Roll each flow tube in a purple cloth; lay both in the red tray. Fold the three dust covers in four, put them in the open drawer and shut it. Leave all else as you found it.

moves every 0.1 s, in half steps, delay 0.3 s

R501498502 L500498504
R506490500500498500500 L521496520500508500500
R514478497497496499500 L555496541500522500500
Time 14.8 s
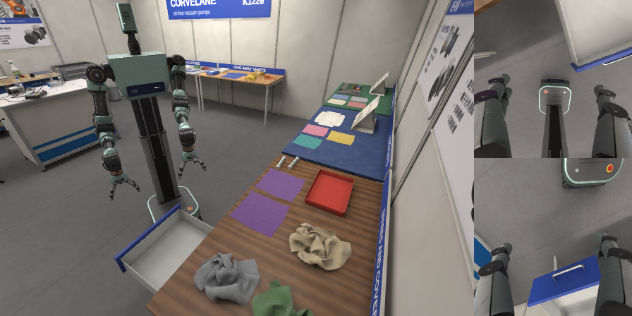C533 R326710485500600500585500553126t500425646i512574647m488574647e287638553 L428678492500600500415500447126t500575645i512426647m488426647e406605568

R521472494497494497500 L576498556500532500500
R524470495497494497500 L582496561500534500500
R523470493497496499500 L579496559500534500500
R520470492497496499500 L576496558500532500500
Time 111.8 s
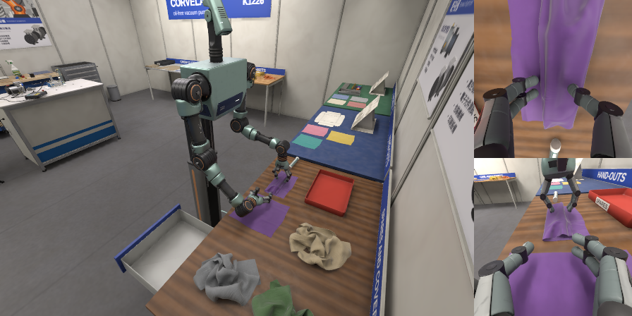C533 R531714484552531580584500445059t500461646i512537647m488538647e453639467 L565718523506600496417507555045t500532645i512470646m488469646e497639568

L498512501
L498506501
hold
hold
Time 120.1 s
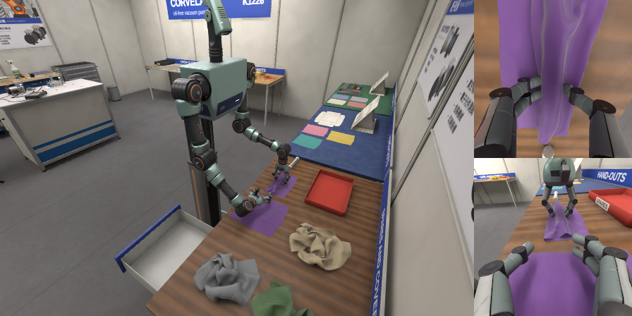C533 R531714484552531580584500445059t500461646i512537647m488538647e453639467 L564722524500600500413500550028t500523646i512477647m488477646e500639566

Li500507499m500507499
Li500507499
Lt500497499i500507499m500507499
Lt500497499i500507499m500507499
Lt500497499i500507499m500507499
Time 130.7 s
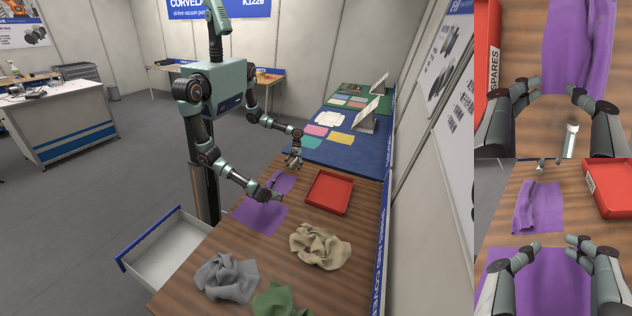C533 R545707475541564565584500446036t500473646i512526646m488526647e457638472 L585707537490594467414509551037t500527646i512474646m488474646e523634594

R499498486 L497498486 B496507500
R498498484 L498498484 B495507500
R496498480 L498498479 B495509500
R496498480 L498498477 B495509500
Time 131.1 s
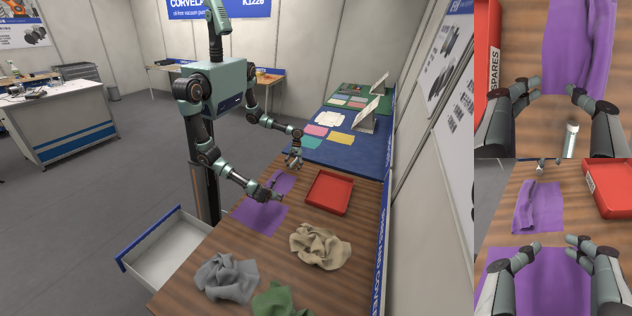C533 R545707474542564565584500446036t500473646i512526646m488526647e457638473 L585707537490594467415509551037t500527646i512474646m488474646e523635594

R498498477 L498498477 B494510500
R499498475 L497498475 B493511500
R496498474 L496496474 B493512500
R496498474 L497498475 B493512500
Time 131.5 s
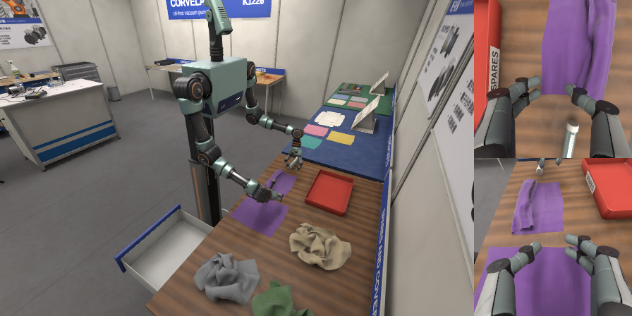C533 R545707474542564565584500446036t500473646i512526646m488526647e458638474 L585707537490594467415509551037t500527646i512474646m488474646e523636595

R498500473 L497498471 B493513500
R498498468 L497498469 B493514500
R497498469 L497498469 B492514500
R497498471 L497498471 B492514500
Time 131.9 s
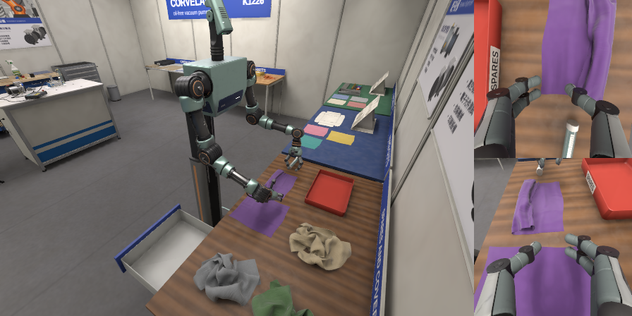C533 R545707475541564565584500446036t500473646i512526646m488526647e459637475 L585707537490594466414509551037t500527646i512474646m488474646e523637595

R497498469 L497498469 B492514500
R496498467 L496498467 B492514500
R496498467 L498498467 B491514500
R498498467 L497498469 B491515500
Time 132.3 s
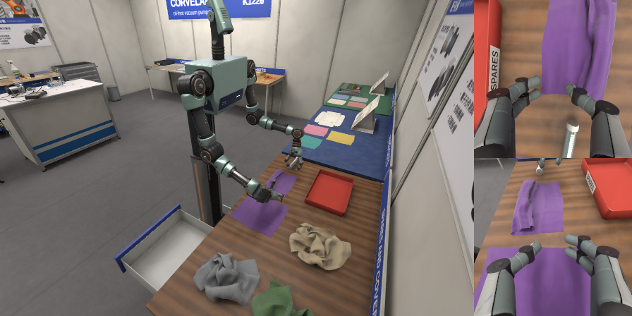C533 R546707475541564565584500446036t500473646i512526646m488526647e461636477 L585707537490594467415509551037t500527646i512474646m488474646e523638596

R497498469 L497498469 B492515500
R497498471 L497498471 B492514500
R497498471 L499498470 B492513500
R497498471 L497498471 B493513500
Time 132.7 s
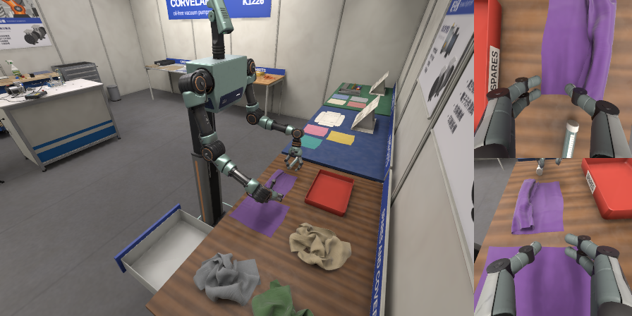C533 R545707475542564565584500446036t500473646i512526646m488526647e463635479 L585707537490594467415509551037t500527646i512474646m488474646e524638597

R497498471 L495496472 B493513500
R498498473 L496498474 B493512500
R497498475 L498498473 B493512500
R496498478 L498498477 B494511500
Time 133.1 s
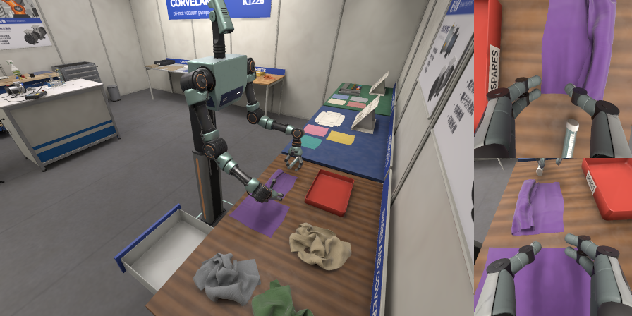C533 R545707475542564565584500446036t500473646i512526646m488526647e465632480 L585707537490594467415509551037t500527646i512474646m488474646e524637598

R498496479 L496498480 B494510500
R498498479 L499498481 B495509500
R497498482 L499498481 B495508499
R497498486 L498498484 B496507500
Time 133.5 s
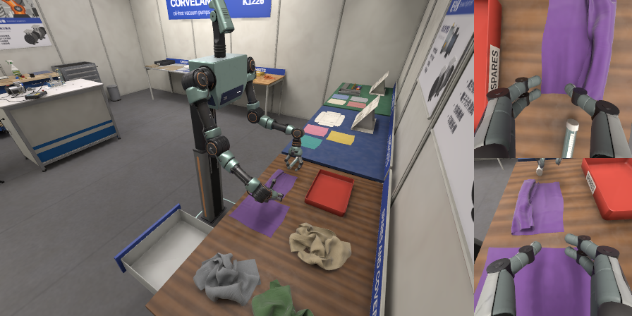C533 R545707475542564565584500446036t500473646i512526646m488526647e468630482 L585707538490594467415509551037t500527646i512474646m488474646e525637599

R498498488 L497498486 B496506500
R498498490 L496498491 B497505500
R497498493 L497498493 B497505500
R498496494 L498498494
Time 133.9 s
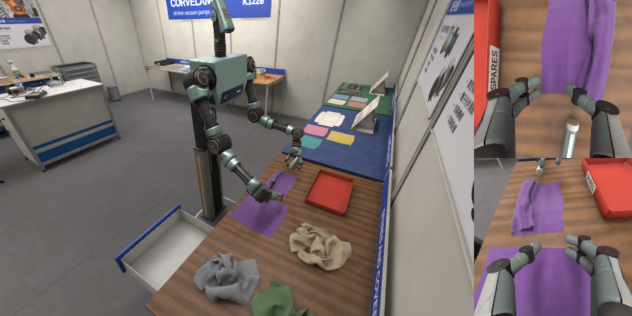C533 R545707475542564565584500446036t500473646i512526646m488526647e471627483 L585707537490594467415509551037t500527646i512474646m488474646e526636600

B499502500
R497498499
hold
hold
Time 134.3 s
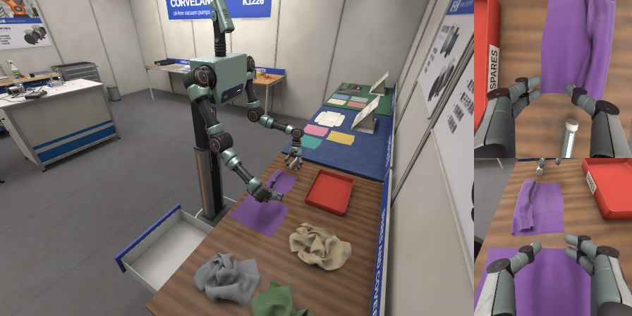C533 R545707475542564565584500446036t500473646i512526646m488526647e472626483 L585707538490594467415509551037t500527646i512474646m488474646e526635601

hold
R508502520489500504500 L498504501
R521506537478502511500 L500510500
R526508546475504512500 L501510502
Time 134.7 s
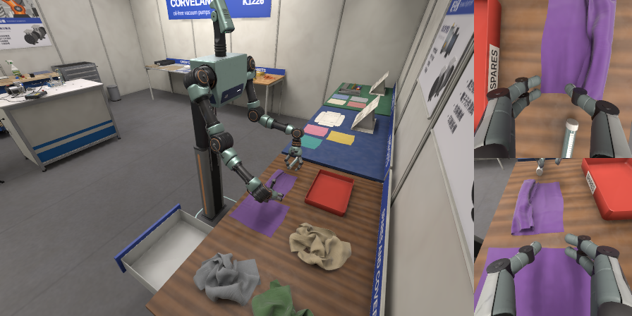C533 R545707475542564565584500446036t500473646i512526646m488526647e473626483 L585707538490594467415509551037t500527646i512474646m488474646e526635601

R527508543474504510500 L501510504
R525508542474504510500 L503512501
R525508542474504510500 L502512499
R524508540475502512500 L502510499
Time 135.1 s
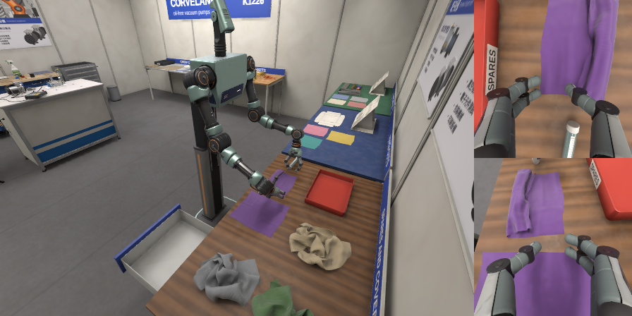C533 R549709481538574555583498445036t500473646i512526646m488526647e470631492 L585709537490594467415509551037t500527646i512474646m488474646e527635601

R524510540475502512500 L500510500
R523508538476504509500 L500512500
R519506531481502507500 L498512501
R508500514491500504500 L498504501
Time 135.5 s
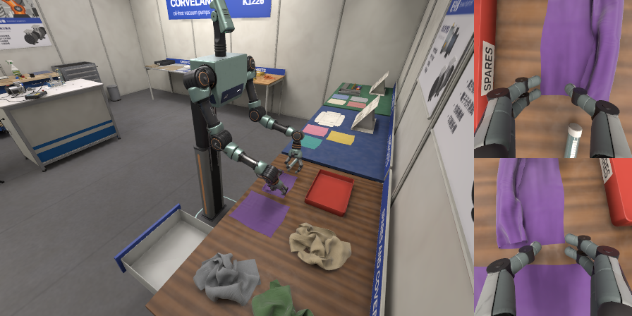C533 R555712489532586539582494444036t500473646i512526646m488526647e471634505 L586712537490594467415509551037t500527646i512474646m488474646e528635600

R501498502496500501500
hold
hold
hold
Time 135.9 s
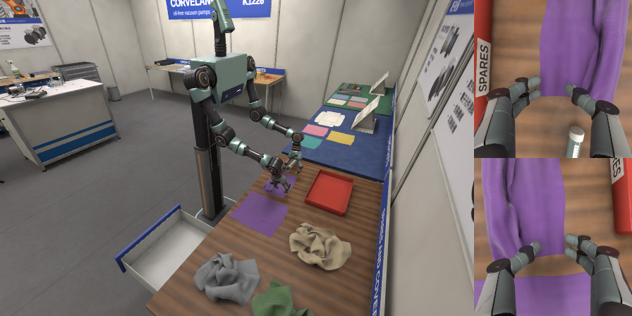C533 R559713495528592526582491443036t500473646i512526646m488526647e475633513 L586714537490594467415509551037t500527646i512474646m488474646e529634599

R497498499 L499498498 B499502500
R499498492 L499498492 B497504500
R499498486 L499498486 B495507499
R500498483 L500498483 B494509499
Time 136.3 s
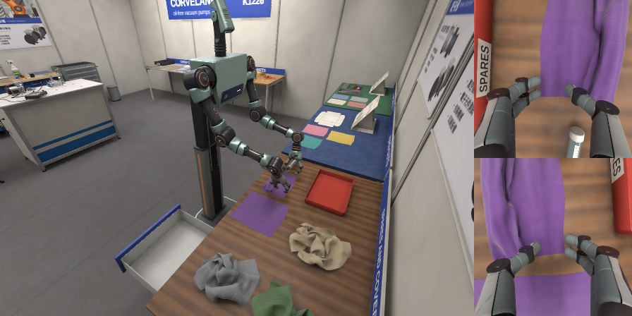C533 R559714495528592526582491443036t500473646i512526646m488526647e475633514 L586714537490594467415509551037t500527646i512474646m488474646e529634599

R499498481 L501498480 B493510499
R501496476 L500498478 B493511499
R501496476 L499498477 B493511499
R500498478 L500498478 B493510499
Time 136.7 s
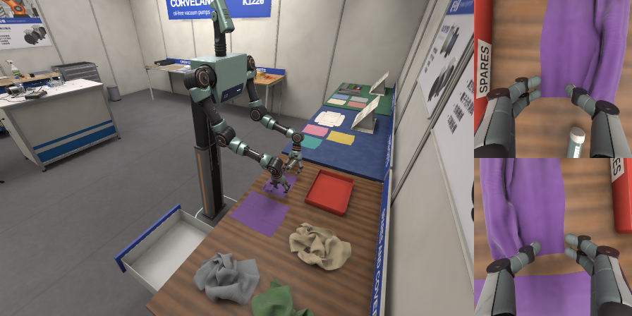C533 R559714495528592526582492443036t500473646i512526646m488526647e476633514 L586714537490594467415509551037t500527646i512474646m488474646e530633600

R501498480 L501496480 B494509499
R499500486500498500500 L497496486 B496507499
R499498492 L497498493 B498504500
hold
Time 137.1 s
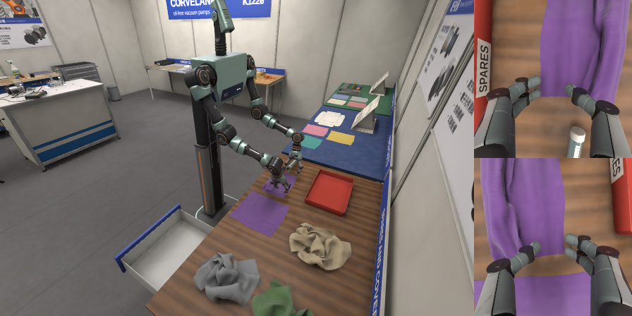C533 R559713495528592526582491443036t500473646i512526646m488526647e477631516 L586714537490594467415509552037t500527646i512474646m488474646e532631601

L499498498
hold
hold
hold
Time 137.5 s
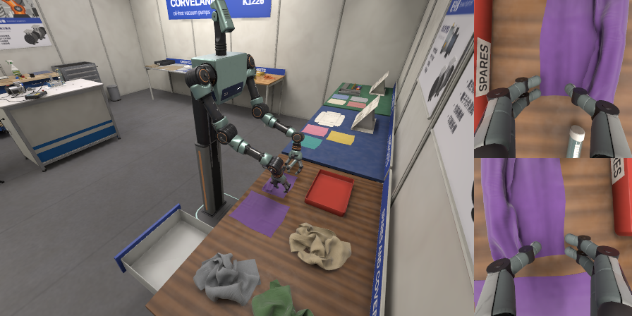C533 R559714495527593526582492444036t500473646i512526646m488526647e478631516 L586714538489594467415509552037t500527646i512474646m488474646e533630602

hold
hold
hold
R498500501 L498500501
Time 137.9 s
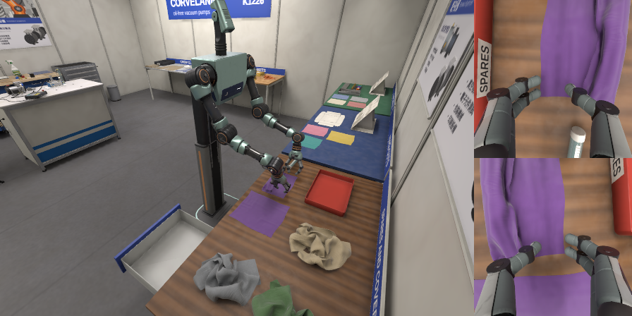C533 R559714495528592526582492444036t500473646i512526646m488526647e478631516 L586714537490594467415509552037t500527646i512474646m488474646e533630602

R498510505498500501500 L494508502
R495520510496502500500 L491518504498500501500
R494524513496502500500 L490524502496498501500
R494526511496502501500 L493522503496498500500
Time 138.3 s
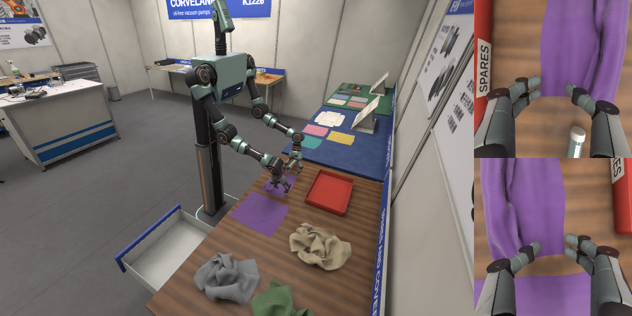C533 R559714495528592526582492444036t500473646i512526646m488526647e478631516 L586714537490594467415509552037t500527646i512474646m488474646e533630602

R498518505 L494518502
R496514501 L494516502
R496512500 L498510501
R496510501 L498508501
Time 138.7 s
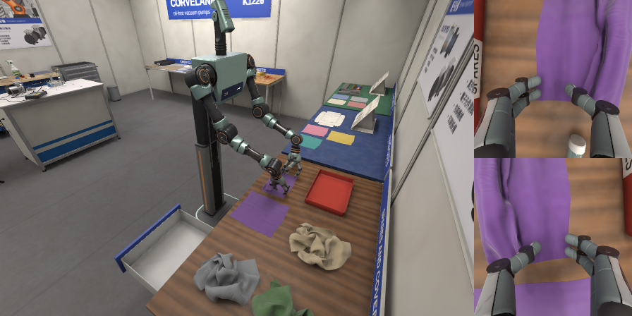C533 R558719497527593523581490443036t500473646i512526646m488526647e478630517 L585719537490593465414510551037t500527646i512474646m488474646e534630602

R498504501 L498504501
hold
hold
hold
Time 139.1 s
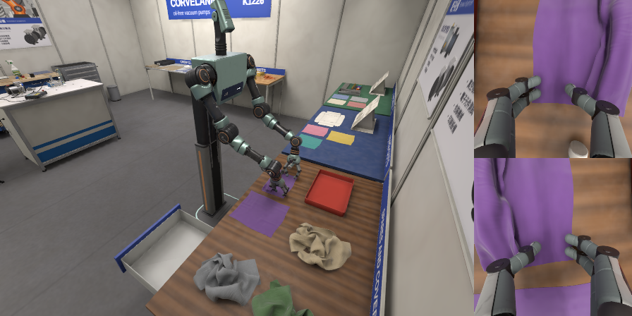C533 R558722497527593523581491443037t500473645i512526646m488526647e480630516 L584722537490593464414510551037t500528646i512474646m488474646e536629601

R496502501497500499500t500504500i500495500m500495500 L497502503499500498500t500495500i500505500m500505500
R495502504497500497500 L495502504499498496500
R493502505498502494500t500505500m500495500 L493502505499498496500i500505500
R493502505498502494500t500504500i500495500m500495500 L493502505496498495500t500495500i500505500m500505500
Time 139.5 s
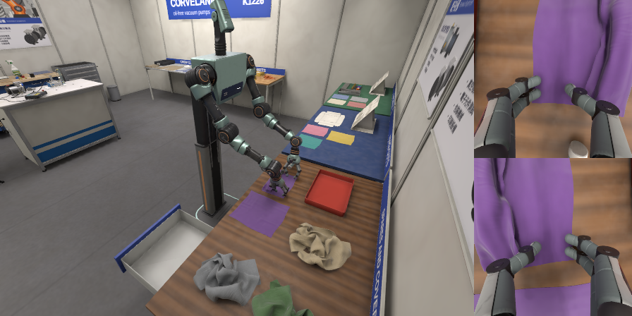C533 R558722497527593523581491443036t500473645i512526646m488526647e480629516 L584722537489593464414510551037t500527645i512474646m488474646e536629601

R493504505496502495500t500504500i500496500m500495500 L493502505t500495500i500505500m500505500
R495502504t500504500i500495500m500495500 L493502505498500494500t500495500i500505500
R495504504497502497500i500495500m500495500 L495502504498498494500t500495500i500505500m500505500
R494502502496502495500t500504501i500495500m500495500 L495502504497498497500t500496500i500505500m500505500
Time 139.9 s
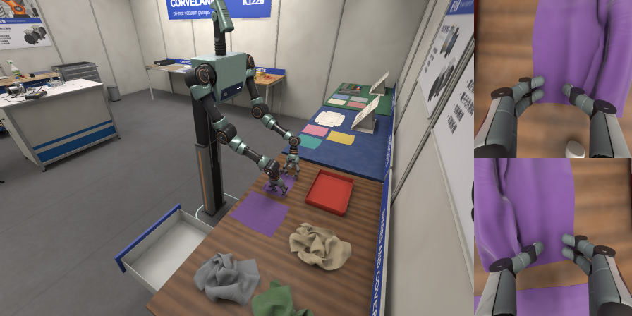C533 R557722498530593522581488442027t500477645i512521646m488521647e477631518 L583722538492592463414512549027t500523645i512479646m488479646e533631603

R493502503498502494500i500495500m500495500 L493502503497498497500t500496500i500505500m500505500
R493502505498502494500t500504501i500495500m500495500 L493502505498498494500t500496500i500505500m500505500
R493504505496502495500t500504500i500495500m500495500 L493502505498498494500t500496500i500505500m500505500
R493504505t500505500i500495500m500495500 L493502505t500496501i500505500m500505500
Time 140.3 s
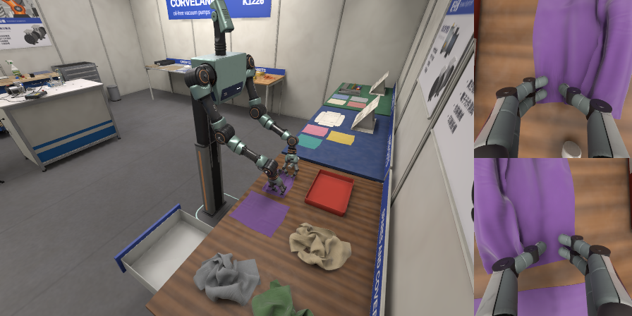C533 R556722499532593519580484441016t500482645i512515646m488515647e474633521 L582722539494592461414515548015t500517645i512485647m488484647e530633605

R493504505497500497500t500504500i500495500m500495500 L494502502499498496500t500497501i500505500m500505500
R494502502496502495500t500504500i500495500m500495500 L493502503499498496500t500496501i500505500m500505500
Rt500504500i500495500m500494500 Lt500495500i500505500m500506500
R493502505500500500500t500504500i500495500m500494499 Lt500495500i500505500m500507499
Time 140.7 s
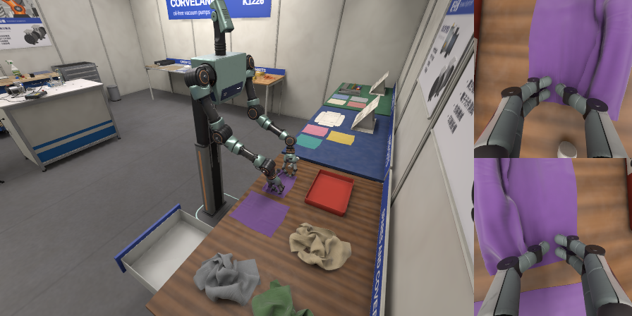C533 R555722499535592517578481441005t500487645i512510647m488509647e471634523 L581722539498591460414519547004t500512645i512491647m488489647e526634607

Rt500504500i500495500m500493499 L494502502500500500500t500494500i500505500m500508499
R495504504t500504500i500496500 Lt500494500m500508499
Rt500505500 Lt500494497i500506497m500507497
Rt500503500i500500499m500497499 Lt500483491i500515493m500515493
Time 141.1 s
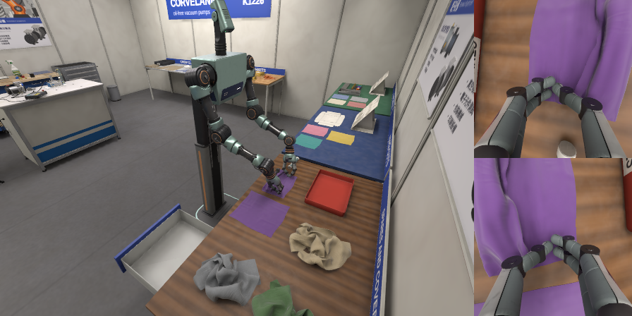C533 R555722499537591515577478441000t500492645i512504647m488507648e469635524 L581722539500591459414521546000t500507646i512496647m488492648e524635607

Rt500500499i500501499m500499499 Lt500475484i500522488m500522488
Rt500500499 Lt500474483i500523487m500522488
Li500521488
Rt500506497i500495497m500494497 Lt500477485
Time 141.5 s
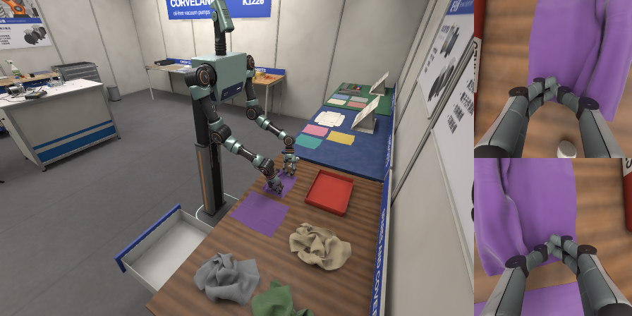C533 R555722499538591515577478441000t500494646i512503648m488505648e469635524 L581722539501591459414522546000t500503646i512498647m488496647e524635608

Rt500514493i500489494m500488494
Rt500521489i500484492m500482491
Rt500516491i500487493m500485493
Rt500507497i500493497m500493497
Rt500502499i500497499m500496499 Lt500479486i500519489m500519490
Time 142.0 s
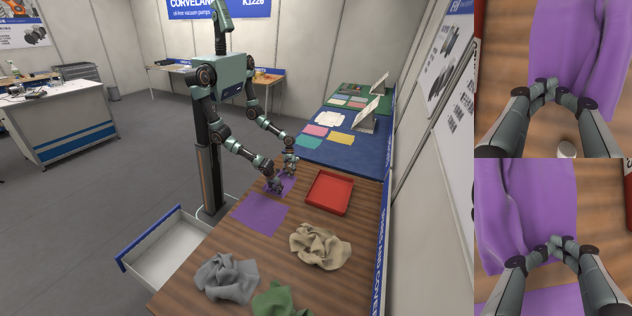C533 R555722499537592515577478441000t500496644i512503646m488504646e469635524 L581722539501591459414521546000t500500644i512500646m488498646e524635608

R497498503t500494500i500505500m500504500 L494498502t500491493i500507495m500508495
R496494501t500482501i500516501m500516501 L496492501t500512500i500487500m500488500
R500492500t500479501i500518501m500522501 L498486501t500521501i500480500m500480500
R502490499t500480501i500520501m500520501 L500484500i500476501
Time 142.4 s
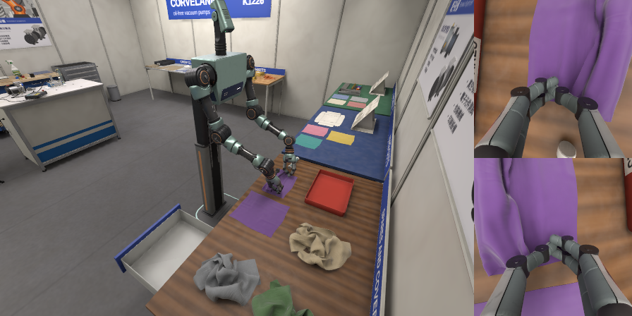C533 R555722499537592515578479441000t500496644i512504646m488504646e469635524 L581722540500591459414521546000t500501644i512500646m488498646e524635608

R500488500 L501490497501502502500t500518502i500482501m500483501
R500488500i500507500 L503496497502502506500
R504492499503498503500t500499500m500501499 L506498498503502507500
R506496498505498507500 L506498498504504505500m500498500
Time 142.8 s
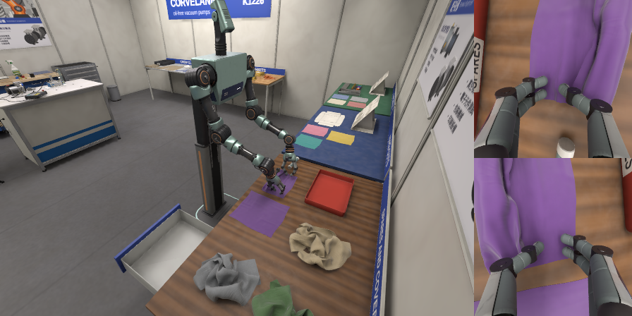C533 R555721499537592516578479441031t500475645i512523647m488524647e469635525 L581720539500591459414520546022t500519645i512480646m488481646e523635608

R505498496505498507500 L506498498504504505500
R503498497505496507500 L503498497504502505500
R503498497505496507500 L502496499504502505500
R505498496505496507500 L502496499503502507500
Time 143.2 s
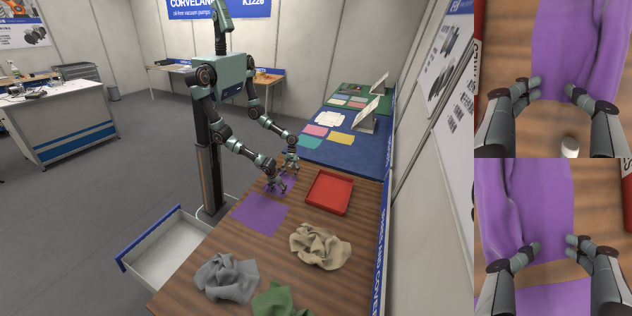C533 R556720499534592518579483441037t500472645i512527647m488526646e471634523 L582720539495592461414516549036t500527646i512474647m488474647e527634606

R503498497503496507500 L504498499503502507500
R503498497503498507500 L506498498504502505500
R502502499 L502502499
R498506501 L498506501
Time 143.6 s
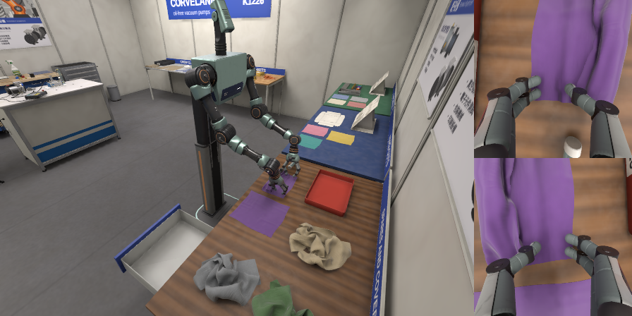C533 R557720498528593523581489443037t500473645i512527647m488526646e476632519 L583720538490593464414510550036t500527646i512474647m488474647e531632604

R496508501 L496508501
R498506501 L498506501
hold
L499500503
